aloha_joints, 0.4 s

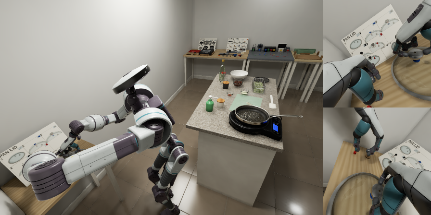R joints 51 41 -29 120 34 -86 32, 675 -196 930, 0 0 -100, 98 18 0, 27, tips 25 25 134, 25 90 135, 9 56 79. L joints 126 27 -121 96 78 -30 35, 774 -39 960, 0 0 -100, -72 70 0, 34, tips 21 -31 153, 33 -85 155, 9 -85 154. Torso joints 479. Base. Camera 161 873 1861, -21 -82 -54, -95 31 -10
[2.202, 0.466, -2.116, 1.667, 1.355, -0.531, 0.612, 0.29, 0.021, -0.031, 0.153, 0.033, -0.085, 0.155, 0.009, -0.085, 0.154, 0.896, 0.708, -0.508, 2.094, 0.600, -1.496, 0.555, 0.23, 0.025, 0.025, 0.134, 0.025, 0.090, 0.135, 0.009, 0.056, 0.079, 0.479, 0.000, 0.000, 0.000]

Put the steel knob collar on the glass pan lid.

[2.203, 0.466, -2.116, 1.668, 1.355, -0.532, 0.613, 0.29, 0.021, -0.031, 0.154, 0.033, -0.085, 0.155, 0.009, -0.085, 0.154, 0.879, 0.709, -0.512, 2.085, 0.590, -1.476, 0.552, 0.10, 0.025, 0.031, 0.132, 0.026, 0.084, 0.133, 0.009, 0.056, 0.079, 0.480, 0.000, 0.000, 0.000]
